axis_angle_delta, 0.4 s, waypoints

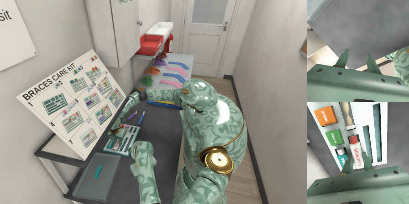R 577 -119 36, -1 0 -100, -95 32 0, 27. L 409 170 124, -2 -2 -100, -88 -47 2, 50. Base. Camera 400 583 887, -6 -80 -60, -100 7 0

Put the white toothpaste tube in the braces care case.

right position: 0.0 0.0 -0.6; gripper: 2.5
left position: 0.0 0.0 0.0
base: 0.0 0.0 0.0
